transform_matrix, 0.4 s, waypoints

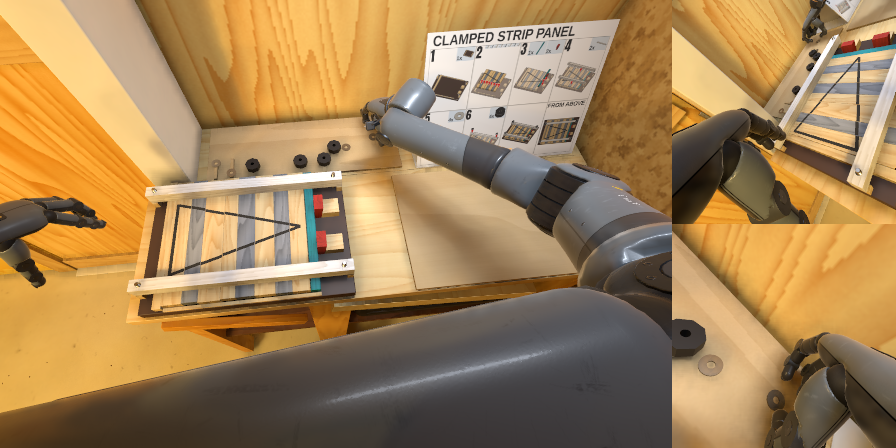R 682 -240 20, 0 0 -100, 99 12 0, 20, tips 17 21 108, 26 71 109, 6 44 75, -13 40 67. L 400 378 191, 1 0 -100, -78 62 -1, 96, tips 17 13 122, 29 -106 123, 6 -107 125, -18 -107 121. Base. Head -12 63. Camera 112 -13 678, 44 -9 -89, -21 -98 0
right matrix: -0.124 0.992 0.003 0.682 0.992 0.124 0.005 -0.240 0.004 0.003 -1.000 0.020; gripper: 0.020; thumb: 0.017 0.021 0.108; index: 0.026 0.071 0.109; middle: 0.006 0.044 0.075; ring: -0.013 0.040 0.067
left matrix: -0.620 -0.784 0.010 0.400 -0.784 0.620 0.000 0.378 -0.006 -0.008 -1.000 0.191; gripper: 0.096; thumb: 0.017 0.013 0.122; index: 0.029 -0.106 0.123; middle: 0.006 -0.107 0.125; ring: -0.018 -0.107 0.121
base: 0.000 0.000 0.000
head: -0.209 1.102

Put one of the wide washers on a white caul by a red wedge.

right matrix: -0.124 0.992 0.003 0.682 0.992 0.124 0.005 -0.240 0.004 0.004 -1.000 0.006; middle: 0.006 0.043 0.075; ring: -0.013 0.040 0.066
head: -0.211 1.099
